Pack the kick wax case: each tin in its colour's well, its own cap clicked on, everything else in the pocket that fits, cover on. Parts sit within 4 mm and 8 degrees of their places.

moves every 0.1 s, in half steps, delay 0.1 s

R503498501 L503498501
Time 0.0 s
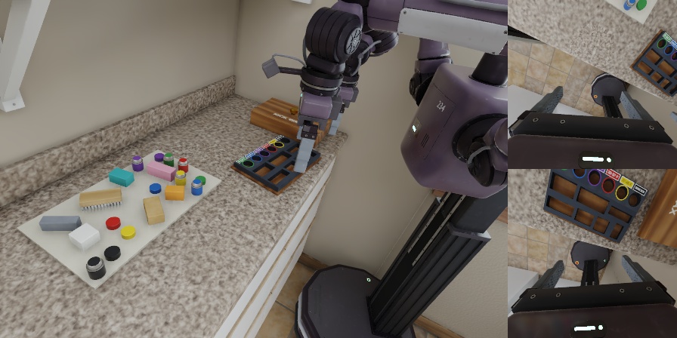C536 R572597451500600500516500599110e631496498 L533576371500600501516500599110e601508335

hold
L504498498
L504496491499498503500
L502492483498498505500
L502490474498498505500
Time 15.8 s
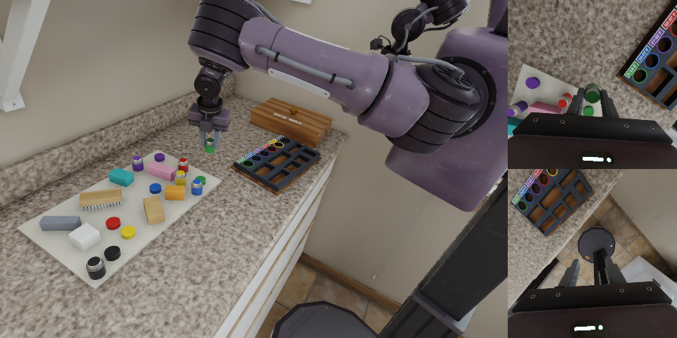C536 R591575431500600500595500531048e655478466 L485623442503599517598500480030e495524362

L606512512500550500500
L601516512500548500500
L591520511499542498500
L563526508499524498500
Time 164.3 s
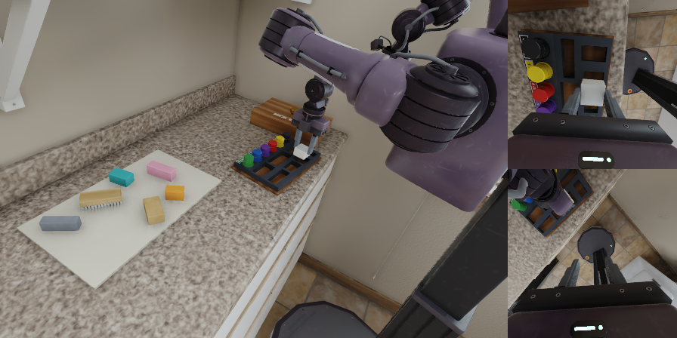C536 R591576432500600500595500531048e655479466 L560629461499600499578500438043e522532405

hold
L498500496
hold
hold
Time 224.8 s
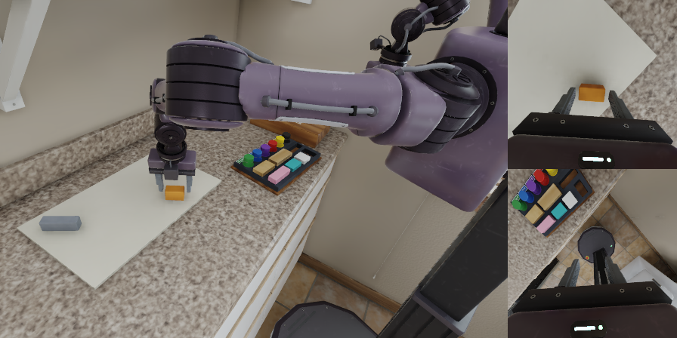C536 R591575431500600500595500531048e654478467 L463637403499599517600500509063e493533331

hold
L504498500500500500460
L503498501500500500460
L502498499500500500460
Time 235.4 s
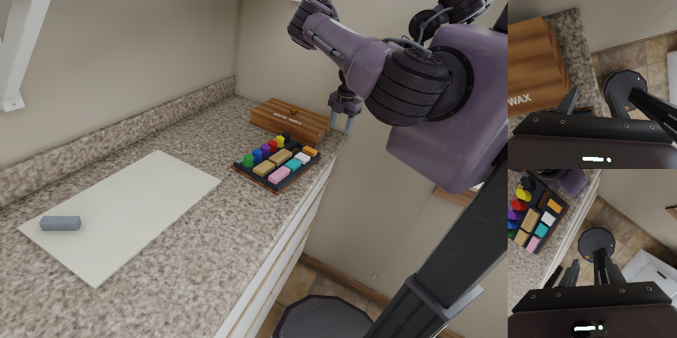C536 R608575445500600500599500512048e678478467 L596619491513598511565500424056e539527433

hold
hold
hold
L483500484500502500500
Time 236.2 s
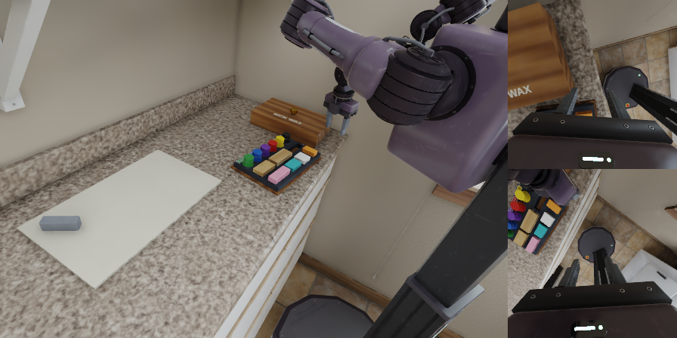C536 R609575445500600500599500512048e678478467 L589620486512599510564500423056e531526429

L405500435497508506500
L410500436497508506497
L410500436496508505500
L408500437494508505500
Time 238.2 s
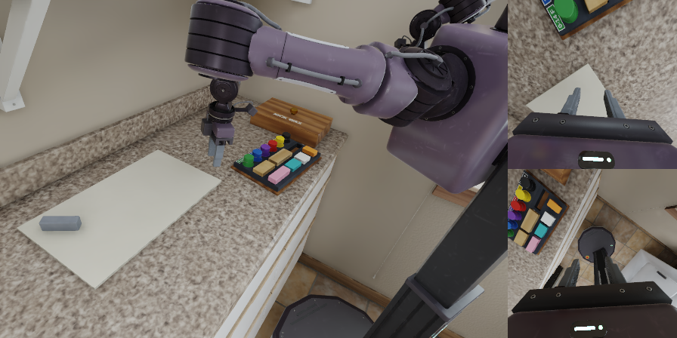C536 R609575445500600500599500512048e678478467 L484620418491600497536500407044e494526351

L410496441497508508497
L410496441497508508500
L410498441497508508500
L412498440497510508496e505522475
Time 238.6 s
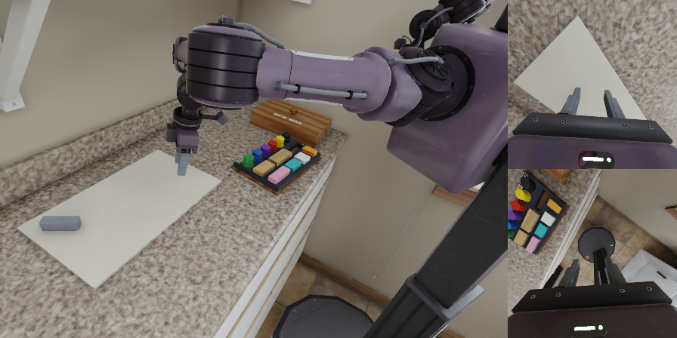C536 R609575445500600500599500512048e678478467 L463620405486599496530500405044e496530341

L411498438497510508500
L411498438497508508500
L410498441499508507500
R504500500 L410498441499508507500
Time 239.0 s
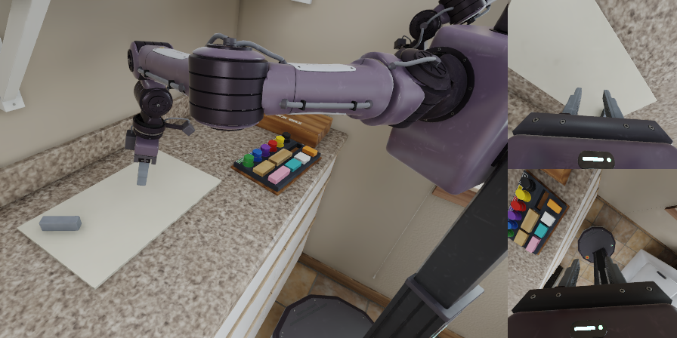C536 R609575445500600500599500512048e679479467 L443621391481598495524500403040e498534337

L411496443498508510496
L409496444498508510500
L411502443499508507500
L414512443499508507500
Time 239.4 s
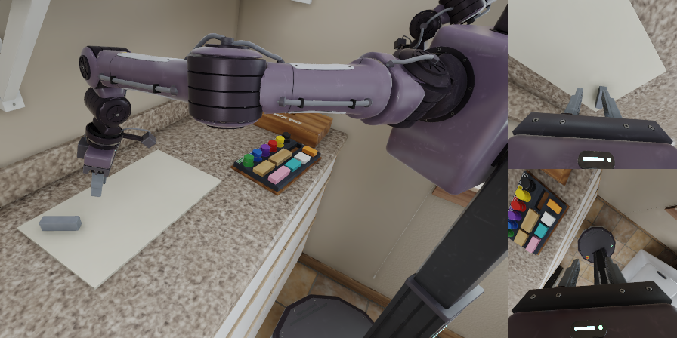C536 R609575445500600500599500512048e679479467 L422621378475597496518500402036e497534339

L421522449499506507500
L449532468500504504500
L480534488
L497522499
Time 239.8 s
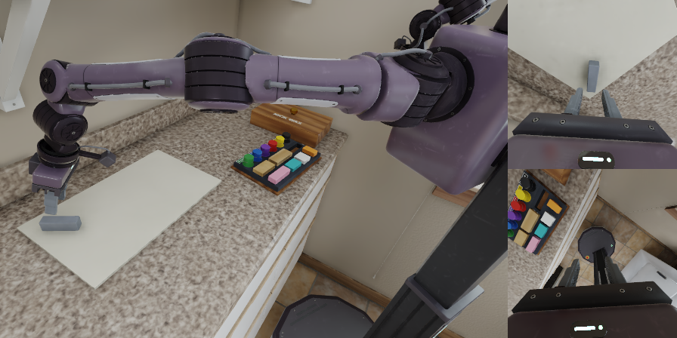C536 R609575445500600500599500512048e679479467 L405626367472596496513500401036e494536351

hold
L504498500
hold
hold
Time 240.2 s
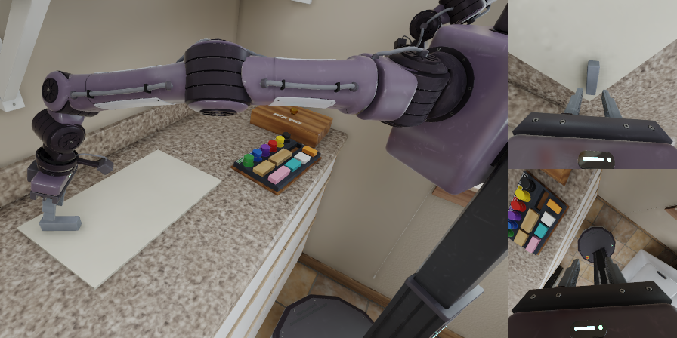C536 R609575445500600500599500512048e679479467 L404629366472596497513500401036e494538352

hold
hold
hold
L508496503
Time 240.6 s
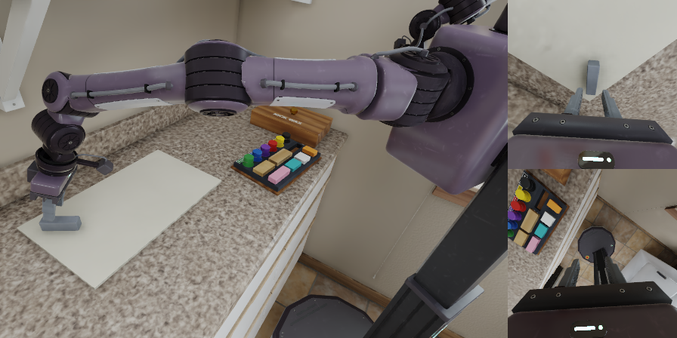C536 R609575445500600500599500512048e679479467 L404630367472596497513500401036e493538353

L511494503
hold
hold
hold
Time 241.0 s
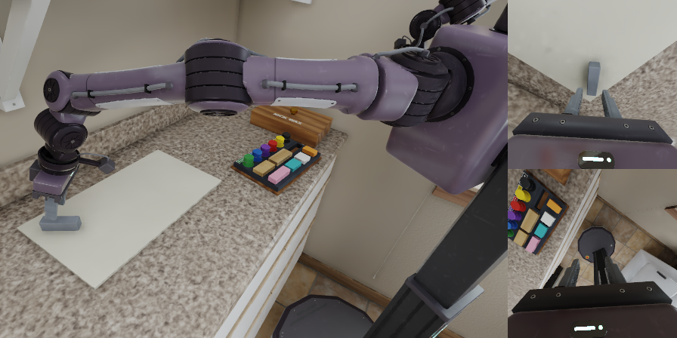C536 R609575445500600500599500512048e679479467 L405629367471596497513500401036e494537352

L506514499
L506532499
L504536500
L504528500
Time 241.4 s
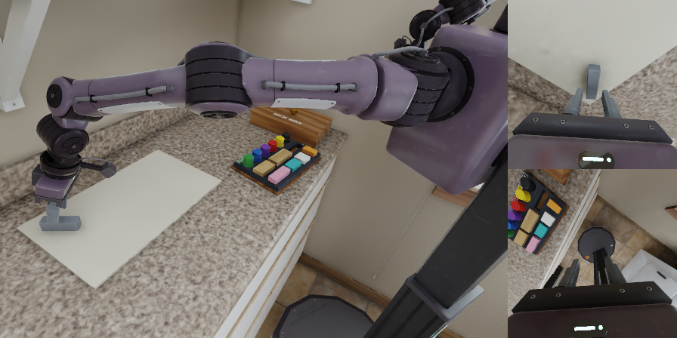C536 R609575445500600500599500512048e679479467 L405633367472596496513500401036e494539353

L505514497
hold
L504496500
L504496500499500503464
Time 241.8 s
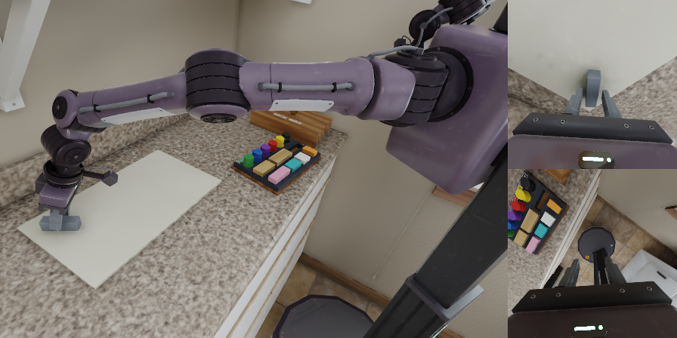C536 R609575445500600500599500512048e679479467 L405638367472596497513500401036e493541354

hold
L504498498500500500500
hold
hold
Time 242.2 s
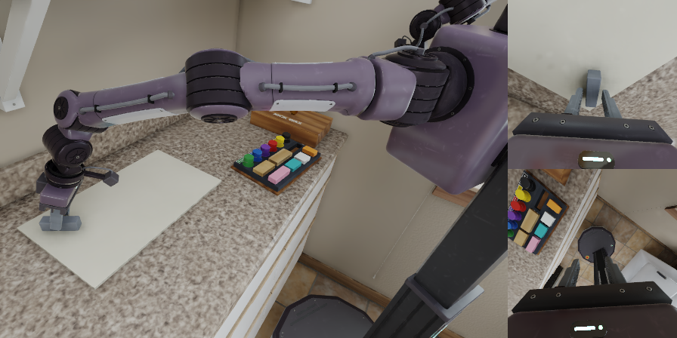C536 R609575445500600500599500512048e679479467 L405638367471596496513500401036e493541354

L504496500
hold
hold
L504474500
L508452503
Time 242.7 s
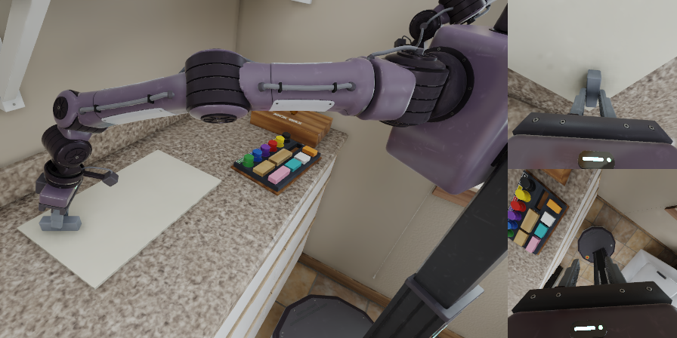C536 R609575445500600500599500512048e679479467 L405638367471596496513500401023e493541354

L531438516500498500500
L556436534500494500500
L574454551500492500500
L585476559500488500500
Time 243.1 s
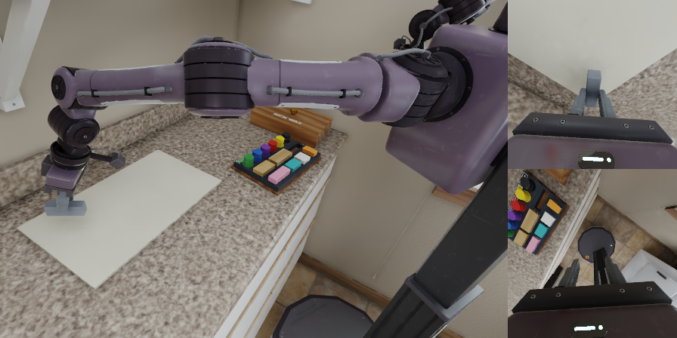C536 R609575445500600500599500512048e679479467 L410626371471596496515500401023e495535344

L590490564500486500500
L588496565501486497500
L588498565501488497500
L590498564500486500500
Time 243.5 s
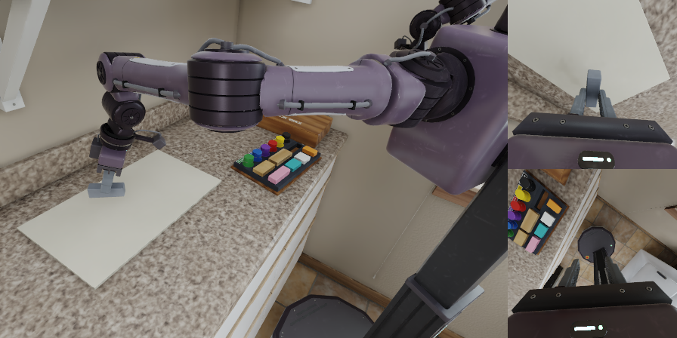C536 R609575445500600500599500512048e679479467 L429623385471596493524500403023e497535338

L592498563500486500500
L592496564500488500500
L590496564499488498500
L588496565499486498500e487488557
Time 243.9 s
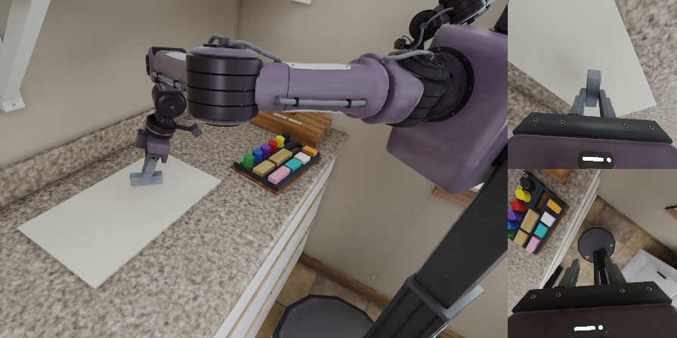C536 R609575445500600500599500512048e679479467 L449623399472595490534500406023e496535342

L590498564500486500500e487486561
L590496564500486500500e490486566
L589498562502486499500e492482572
L590496564502486499500e497472585
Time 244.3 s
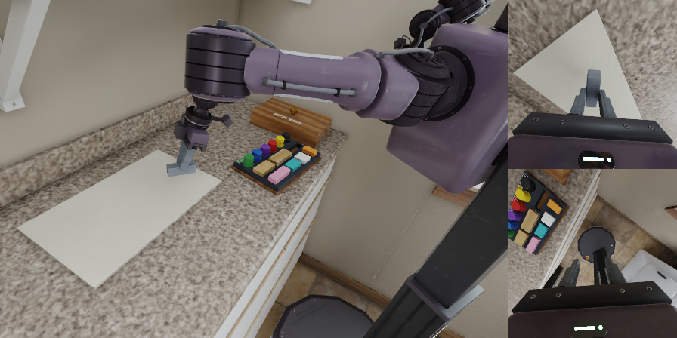C536 R609576445500600500599500512048e678478467 L468623414473596487544500410023e493532354

L590494564500488500500e503470596
L590494564500488500500e509472595
L589498562500486500500e518468599
L587496563500486500500e528470605
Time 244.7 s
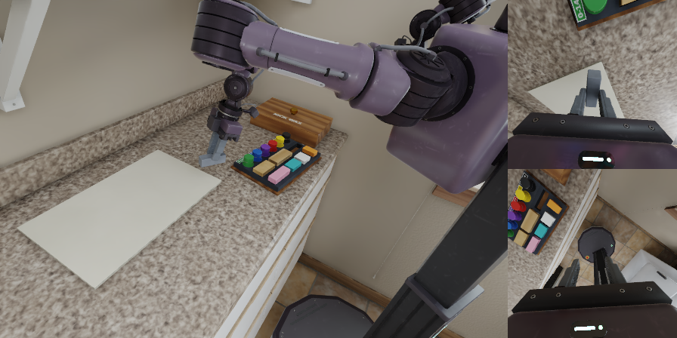C536 R609575445500600500599500512048e678478467 L488622428475596485552500415023e494526373

L588496565502486499500e538468602
L589496562502486499500e548466601
L589494562500488500500e552478595
L589496562500488500500e560484593
